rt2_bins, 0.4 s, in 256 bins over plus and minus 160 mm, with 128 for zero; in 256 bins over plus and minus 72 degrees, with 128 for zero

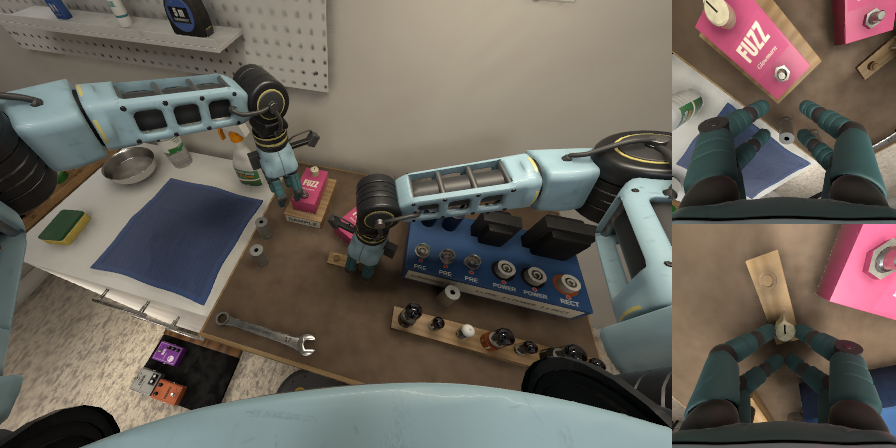R 364 -93 25, 0 -1 -100, 81 -58 0, 16, tips 19 -15 131, 19 17 131, -19 9 128, -19 -8 128. L 513 75 121, 0 0 -100, -92 -39 0, 31, tips 19 24 131, 19 -23 131, -19 -24 131, -19 24 131. Base. Camera 125 -7 549, 56 -5 -83, -9 -100 0

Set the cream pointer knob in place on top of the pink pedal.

0 129 128 139 128 128 128 253 128 128 128 128 127 127 128 127 128 128 129 128 128 128 128 128 128 128 185 128 128 128 128 128 128 128 128 128 128 128 128 128 128 128
